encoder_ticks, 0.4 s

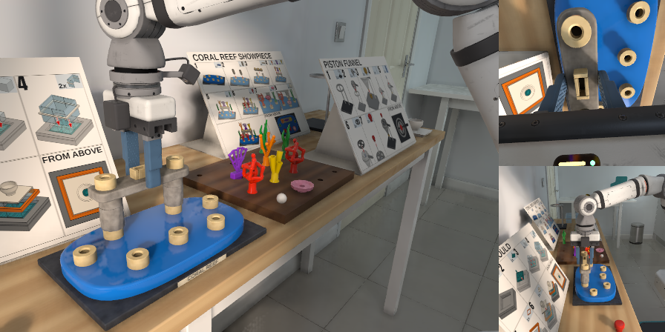R joints -21 26 78 0 75 111, 604 204 960, 1 0 -100, -100 0 -1, 41. Torso joints 326. Base. Camera 163 491 1161, 60 -73 -34, -77 -64 4
1814,2347,2935,2048,2904,3309,41,326,0,0,2048

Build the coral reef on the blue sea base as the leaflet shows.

1815,2346,2937,2048,2904,3308,53,326,0,0,2048
